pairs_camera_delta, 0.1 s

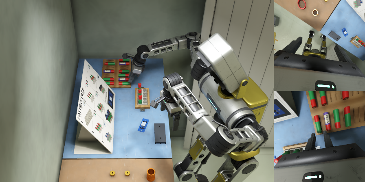R -37 -74 2111, -35 67 65, -1 -70 71, 27. L 135 114 1527, 0 71 70, -36 -66 67, 110. Base. Camera 1484, 0 -71 -70

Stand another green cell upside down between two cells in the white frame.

R: position x=+0 y=+5 z=+5 rotation rx=-0.1 ry=+0.1 rz=+0.0 | L: position x=+0 y=+0 z=+0
